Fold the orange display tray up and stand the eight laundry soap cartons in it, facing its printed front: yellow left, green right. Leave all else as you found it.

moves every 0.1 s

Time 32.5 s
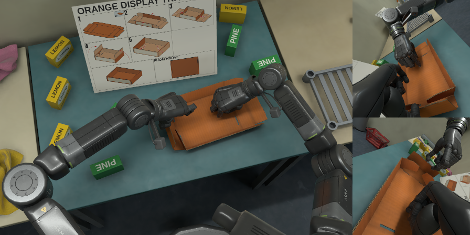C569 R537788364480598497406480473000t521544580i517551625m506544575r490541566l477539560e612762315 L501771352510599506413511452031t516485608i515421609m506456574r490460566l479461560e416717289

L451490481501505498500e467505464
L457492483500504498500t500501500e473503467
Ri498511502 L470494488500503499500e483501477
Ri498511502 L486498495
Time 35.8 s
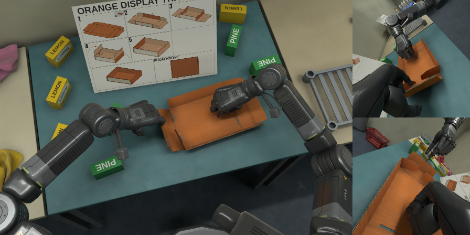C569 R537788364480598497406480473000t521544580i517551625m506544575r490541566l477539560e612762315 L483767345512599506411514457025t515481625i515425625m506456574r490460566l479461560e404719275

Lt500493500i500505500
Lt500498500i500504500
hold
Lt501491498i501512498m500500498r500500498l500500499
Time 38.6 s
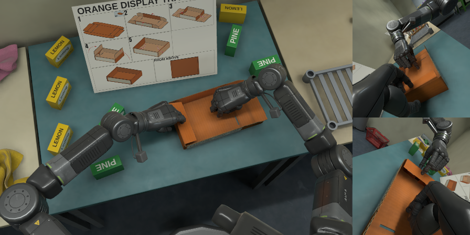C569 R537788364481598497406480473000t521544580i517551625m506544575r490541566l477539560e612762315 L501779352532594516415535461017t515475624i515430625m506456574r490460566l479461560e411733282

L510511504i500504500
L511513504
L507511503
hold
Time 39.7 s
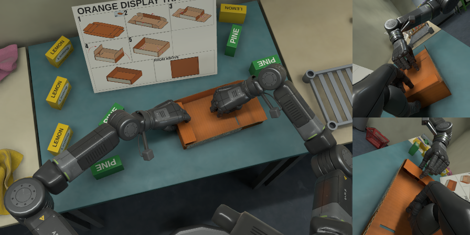C569 R537788364480598497406480473000t521544580i517551625m506544575r490541566l477539560e612762315 L505781353532594516415535461018t515477625i515431626m506457574r490460566l479461560e413733285

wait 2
Lt500497500
Li500503499
hold
L499505500t500501500i500500499
L498500500i500499500
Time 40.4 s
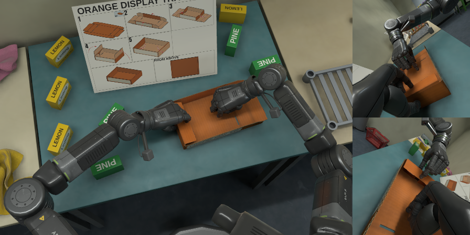C569 R537788364480598497406480473000t521544580i517551625m506544575r490541566l477539560e612762315 L505781353532594516415535461018t515476624i515431625m506456574r490460566l479461560e413733285

Ri499511502 L497496499t500502500
L496492499i500499500
L496489499i501499500
L495487499t500501500
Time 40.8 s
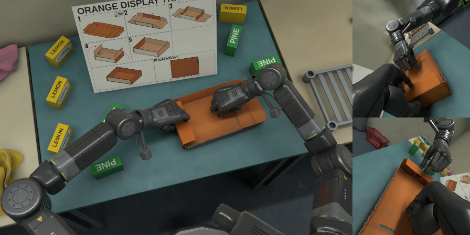C569 R537788364480598497406480473000t521544580i517551625m506544575r490541566l477539560e612762315 L503777352531594515415534460020t515478624i515429625m506456574r490460566l479461560e412731284

L493484498
L489480497
L482478494499500502500t500499500i499499500e489486489
L475478492497500505500t501490498i500507499m500500499r500500499l500500499e488480488
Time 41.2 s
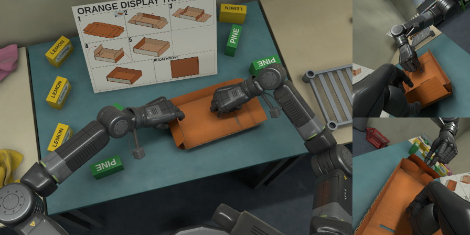C569 R537788364480598497406480473000t521544580i517551625m506544575r490541566l477539560e612762315 L499771351530594515414533460021t515478624i516428625m506456574r490460566l479461560e409728281

L469483490495500508500t502479495i502519496m500500497r500500497l500500498e488479487
L465490489495500510500t503470490i504529490m500500497l500500497e488482485
L468497489495500510500t499503501i499498501m500500501r500500501l500500501
L477502493495500509500t498517505i497484505
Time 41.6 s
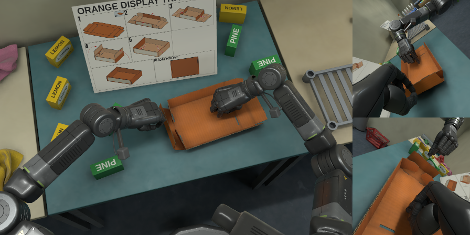C569 R537788364481598497406480473000t521544580i517551625m506544575r490541566l477539560e612762315 L485766346517598508411519459000t516463621i517442623m506457573r490460565l479461558e404720276

L488504497496500507500i498485504
L496503500m500500501
hold
hold
hold
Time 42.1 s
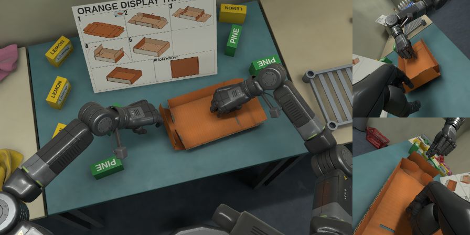C569 R537788364480598497406480473000t521544580i517551625m506544575r490541566l477539560e612762315 L482767345512599506410514458017t515476625i515431625m506456574r490460566l479461560e404719276

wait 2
L503506502501500497500
L506512503503500495500
L507519503502500495500
L507519503502500496500
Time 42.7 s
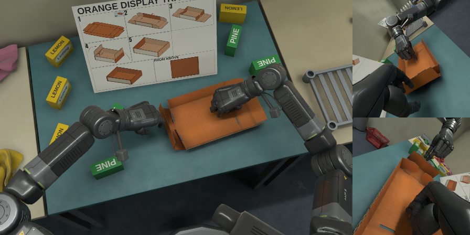C569 R537788364481598497406480473000t521544580i517551625m506544575r490541566l477539560e612762315 L484771346517598508411519459017t515476625i515431625m506456574r490460566l479461560e404723275

L510514504501500497500
L514507505501500497500
L519499507502500496500e507501510
L521496508502500496500
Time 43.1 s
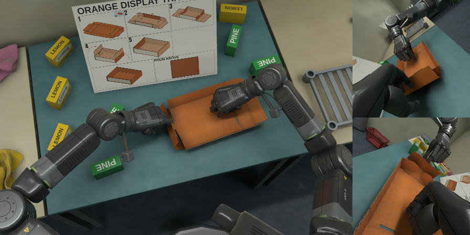C569 R537788364481598497406480473000t521544580i517550625m506544575r490541566l477539560e612762315 L490775347522597510412524459017t515476625i515431625m506456574r490460566l479461560e406726278

L521496509502500496500
L520500508502500496500
L515505506502500494500i499499500
L509508504503500494500
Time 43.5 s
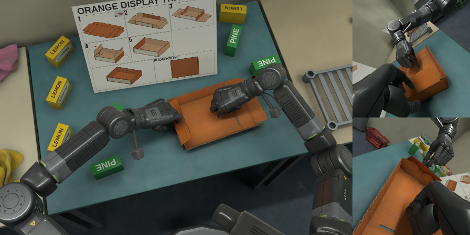C569 R537788364480598497406480473000t521544580i517551625m506544575r490541566l477539560e612762315 L498774350528595513414530460017t515476625i515432625m506456574r490460566l479461560e409728282

L504511502502500496500
L502512501
L500512501
L499512501
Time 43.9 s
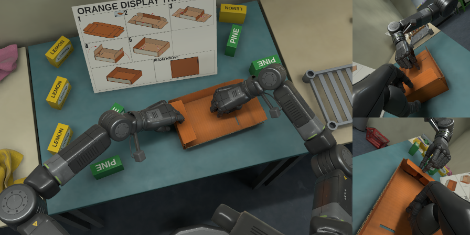C569 R537788364480598497406480473000t521544580i517551625m506544575r490541566l477539560e612762315 L499778351531594515415535461018t515476625i515429625m506456574r490460566l479461560e410732281

L500511501
L502509502i500503500
L506508503
L509510504i500503500
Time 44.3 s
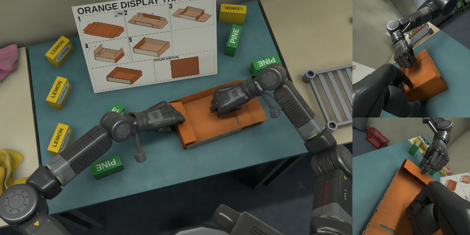C569 R537788364481598497406480473000t521544580i517551625m506544575r490541566l477539560e612762315 L500779351532594515415535461018t515476625i515430625m506456574r490460566l479461560e410733282

L512512505e509500510
L511513504t501496499i501501500e509500510
L506510503498500503500t501494499i501505500
L500506501497500504500t501491498i501507498m500500498r500500498l500500498
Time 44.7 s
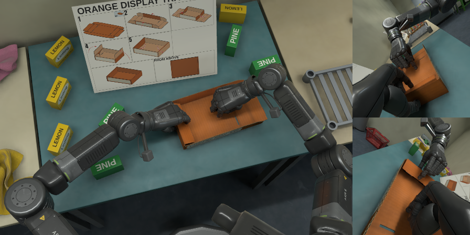C569 R537788364480598497406480473000t521544580i517551625m506544575r490541566l477539560e612762315 L504783353531594514415534460015t515474624i515431625m506457574r490460566l479461560e413733285

L498503501494501505500
L498503501490502505500i501506499m500500498r500500498
L498502502487503505500m500500498
L498502502486502505500l501500499
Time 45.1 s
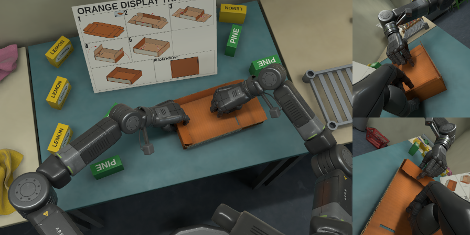C569 R537788364480598497406480473000t521544580i517551625m506544575r490541566l477539560e612762315 L503784353525597502412523459010t515469623i516432625m507456572r490460564l478461558e416731289

L498503502486502505500t500497500i501507499r500500499
L498503501486502505500t500498500
L498503501487501505500
L498503501487501504500
